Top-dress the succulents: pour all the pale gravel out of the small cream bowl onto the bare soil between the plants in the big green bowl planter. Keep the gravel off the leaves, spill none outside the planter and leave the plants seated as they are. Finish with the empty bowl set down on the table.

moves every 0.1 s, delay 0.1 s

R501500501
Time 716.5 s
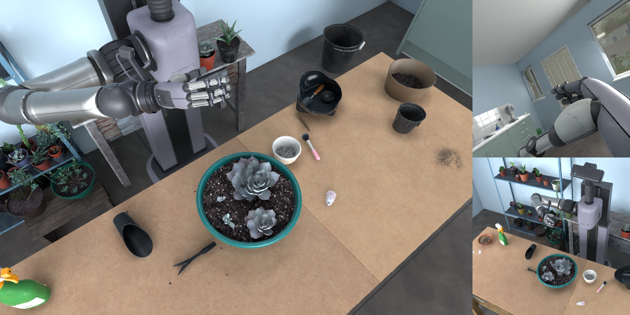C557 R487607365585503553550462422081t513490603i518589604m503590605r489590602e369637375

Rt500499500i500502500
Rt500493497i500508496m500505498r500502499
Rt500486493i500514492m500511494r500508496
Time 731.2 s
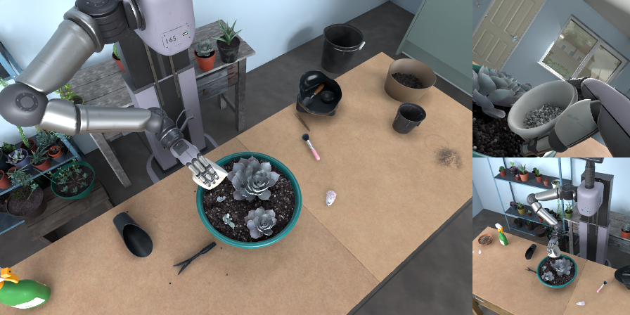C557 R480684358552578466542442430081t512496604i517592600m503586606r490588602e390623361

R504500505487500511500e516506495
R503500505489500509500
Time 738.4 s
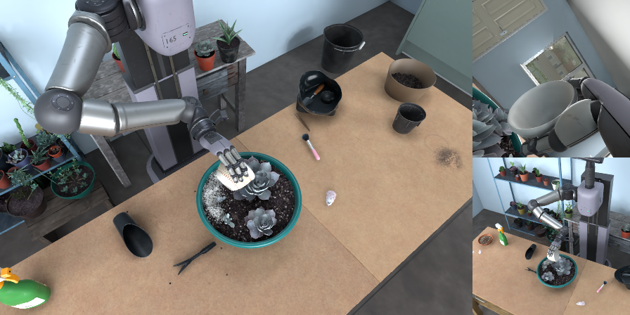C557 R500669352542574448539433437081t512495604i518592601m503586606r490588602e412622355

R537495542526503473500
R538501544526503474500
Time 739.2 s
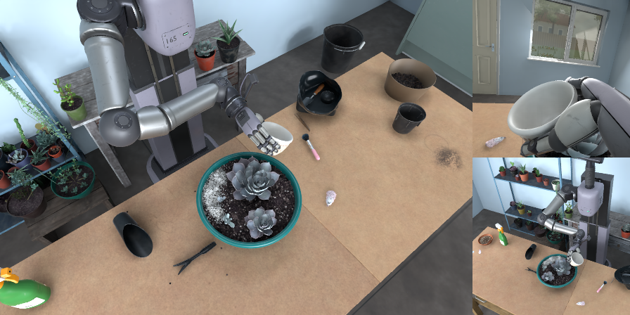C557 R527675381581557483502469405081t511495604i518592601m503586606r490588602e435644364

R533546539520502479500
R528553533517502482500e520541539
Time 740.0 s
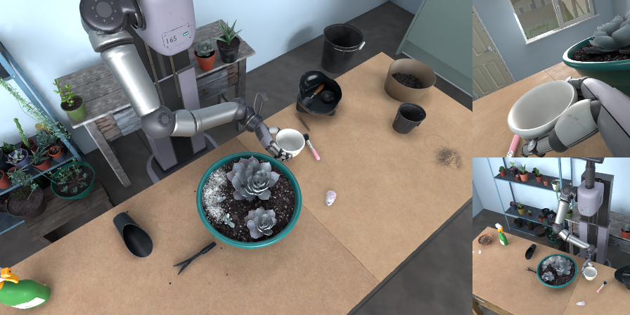C557 R541709397594532494494499400081t511495604i518592601m503586606r490588602e446665387

R500522501501500499500
R499517501
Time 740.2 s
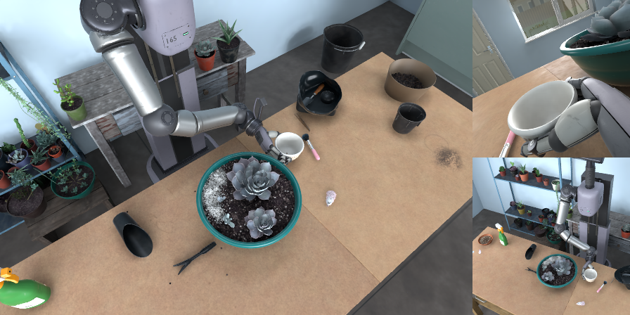C557 R541713397595532494494500400081t512495604i518592601m503586606r490588602e447666389

R500512501
R500507501
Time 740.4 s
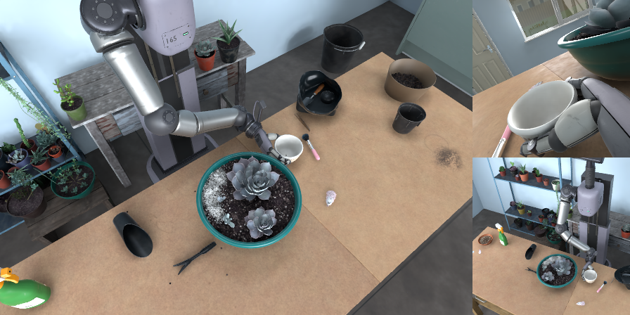C557 R541715397595531494494500400081t512495604i518592601m503586606r490588602e447667390

hold
hold
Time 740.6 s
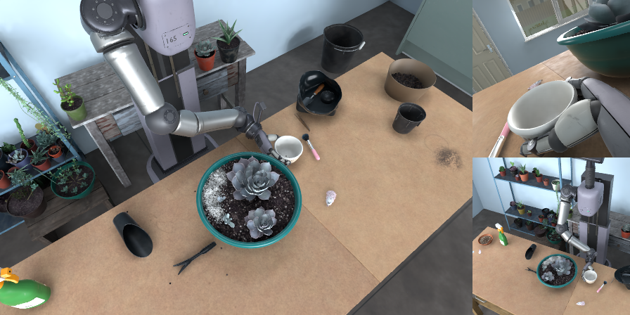C557 R541716397595531494494500400081t512495604i518592601m503586606r490588602e447667390

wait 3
R500500499
R499501499
hold
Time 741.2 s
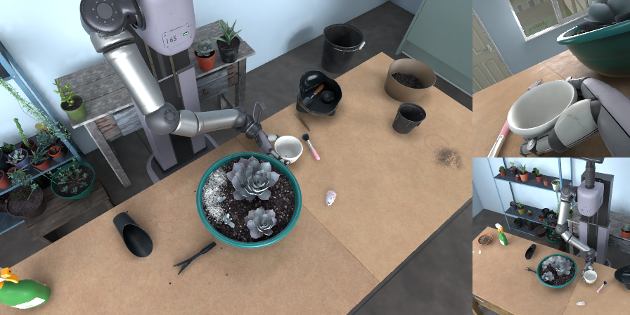C557 R541716397595532494494500400081t513495604i518592601m503586606r490588602e447667390

hold
R500501500501501500500
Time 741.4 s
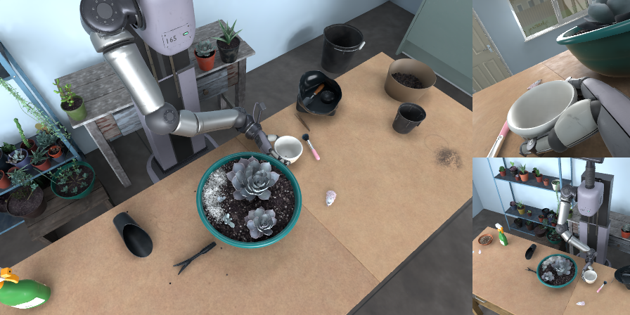C557 R541716397595532494494499400081t513495604i518592601m504586606r490588602e447667390

hold
R500500500
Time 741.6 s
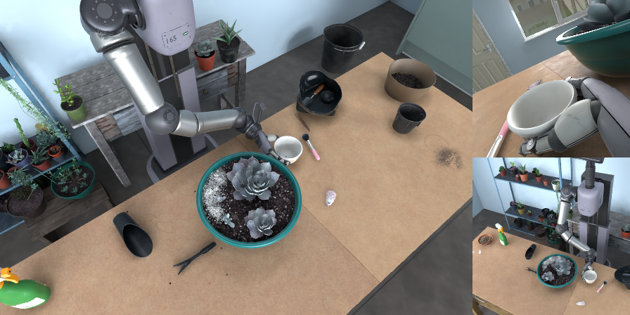C557 R541716397595532494493500400081t513495604i518592601m504586606r490588602e447667390

Rt498514502i499490503m500485501
Rt499505501i500497501m500495501
R499500501t500499500i500501500m500501500r500501500
Rt500499500i500503498m500502499r500503500
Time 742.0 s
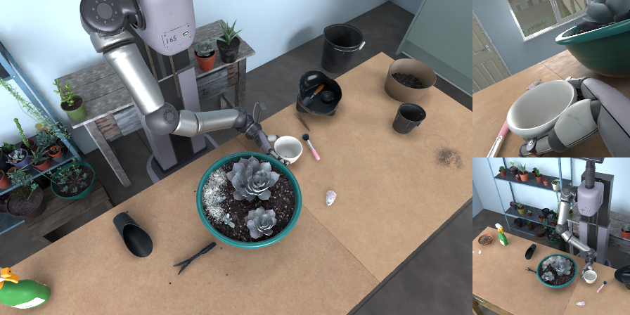C557 R541716397595532493493500400081t513493604i519593600m504586607r490588602e447667390

R498500501t500499500i500503498m500503498r500504499
R498499501t500498500i500504497m500504498r500504498
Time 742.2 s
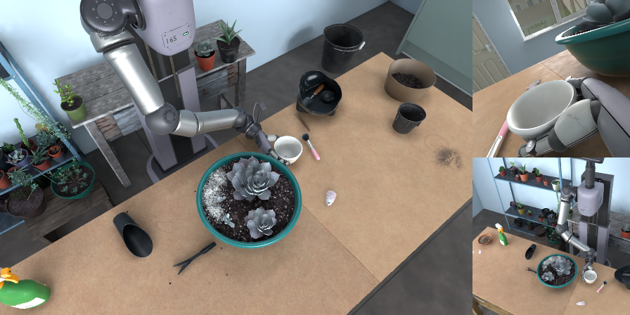C557 R541716397595532493493500400081t513491603i519595599m504588606r490590602e447667390

R497499502t501489495i500512492m500513492r500512493
R495496504t498479488i499512493m500520487r500519487
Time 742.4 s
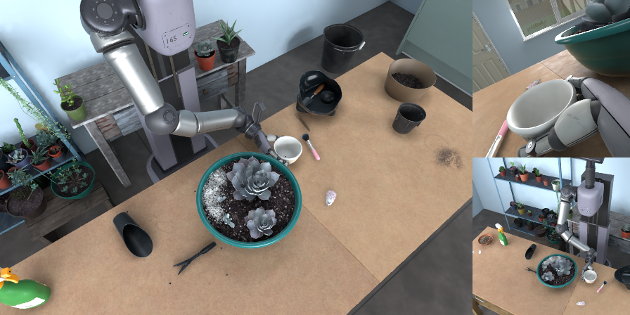C557 R540716397595532493493500400081t513489603i519597597m504591604r489593601e447667390

R491493507t498481487i499509494
R485488510t498489491i499505497m500510493e487501493
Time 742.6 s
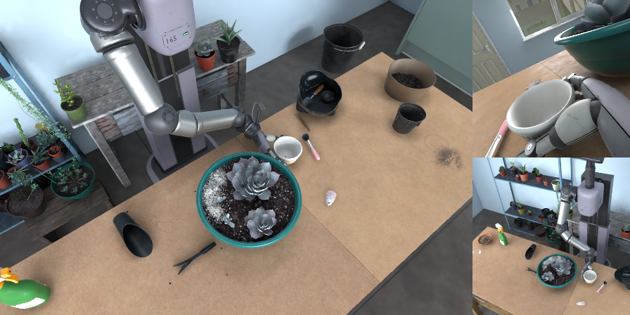C557 R539716398595532494493500400081t512476596i518607592m504604596r489606592e446667389

R479483513t500496495r500503497e483501490
R473476516t500499498e480500487
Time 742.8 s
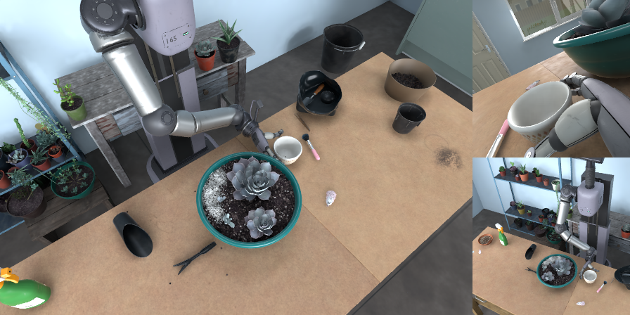C557 R537714399595532494493500400081t511469590i518609590m504610592r489610588e443667388

R470470518e480499486
R470468518t502500499
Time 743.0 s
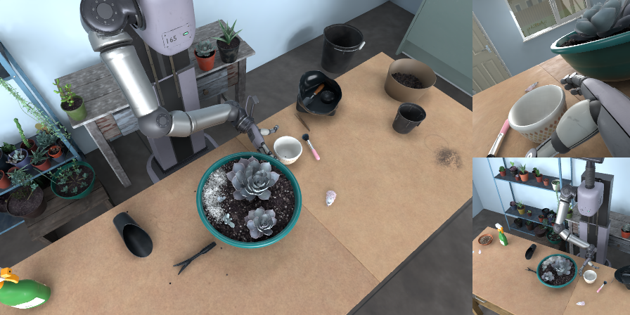C557 R532710402595532494493501400081t511469589i518610590m504610591r489611588e440667386

R473469517
R477473514t501500500
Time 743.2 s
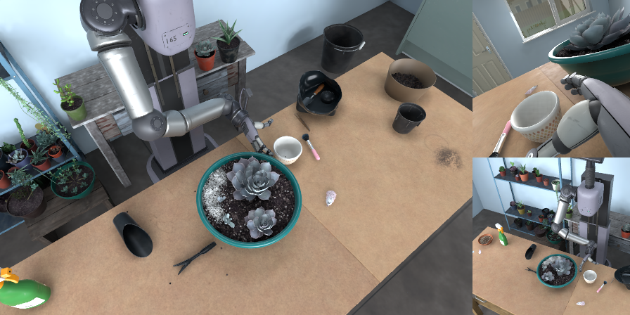C557 R527705405595532494493501400081t512469589i518610590m504611591r489611588e437667384

R483478511
R489486507
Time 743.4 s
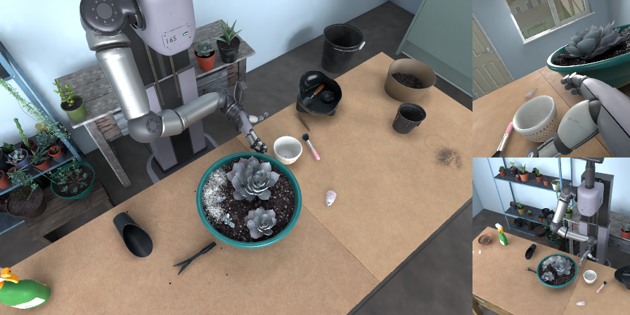C557 R523700407595532494493500400081t513469589i518610590m504611591r489611588e435666382

R495492504
hold
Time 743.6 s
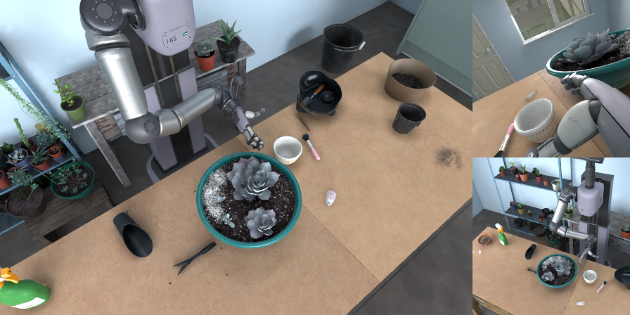C557 R522698408595532494493500400081t513469589i518610590m504611591r489611588e435666382

hold
hold
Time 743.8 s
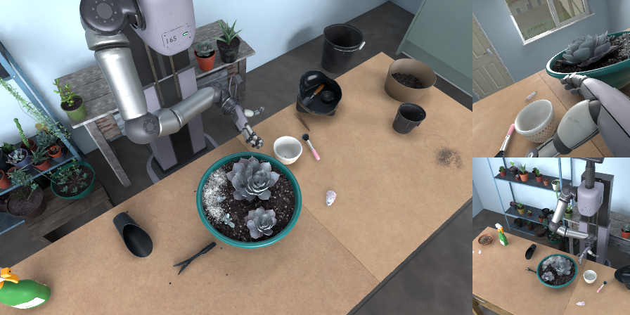C557 R521698408595532493493500400081t513469589i518610590m504611591r489611588e435666382

hold
hold
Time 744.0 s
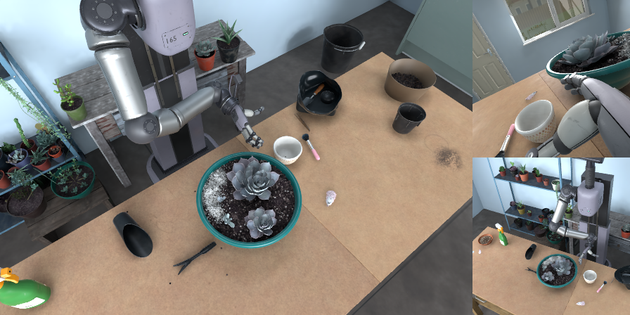C557 R521698408595532493493500400081t513469589i518610590m504611591r489611588e435666382

R501500501
hold
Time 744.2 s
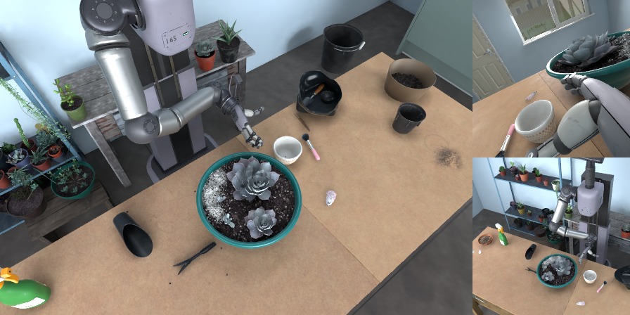C557 R521698408595532493493500400081t513469589i518610590m504611591r489611588e435666382

hold
hold
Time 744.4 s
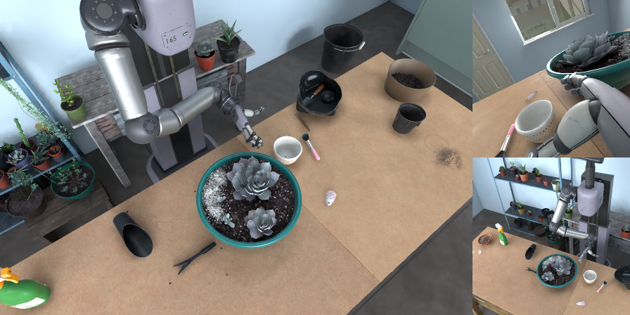C557 R521698408595532493493500400081t513469589i518610590m504611591r489611588e435666382

hold
hold
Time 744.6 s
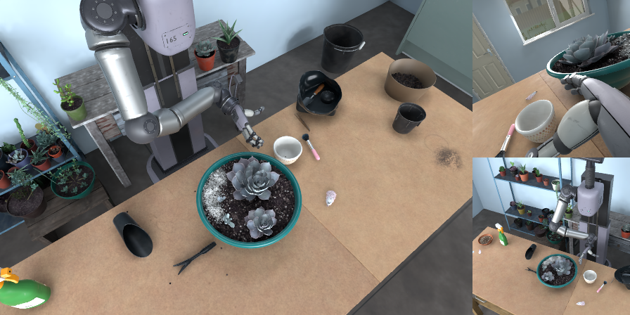C557 R522698408595532493493500400081t513469589i518610590m504611591r489611588e435666382

done
